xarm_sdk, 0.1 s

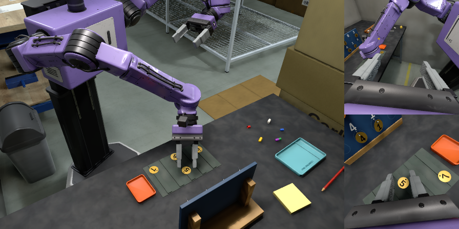R 643 -158 892, 38 -57 -73, -84 -55 0, 38. L 441 143 1139, -14 -92 -37, -97 21 -14, 94. Camera 904 -635 1554, -42 63 -65, 83 56 1
right.set_servo_cartesian([642.7, -158.1, 891.8, -179.7, -42.9, -56.9])
right.set_gripper_position(339)
left.set_servo_cartesian([440.5, 142.8, 1139.2, -159.2, -66.6, -121.3])
left.set_gripper_position(850)

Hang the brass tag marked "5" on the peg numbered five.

right.set_servo_cartesian([643.5, -157.5, 885.6, -179.7, -42.9, -55.9])
left.set_servo_cartesian([440.7, 142.6, 1139.2, -159.2, -66.6, -121.3])
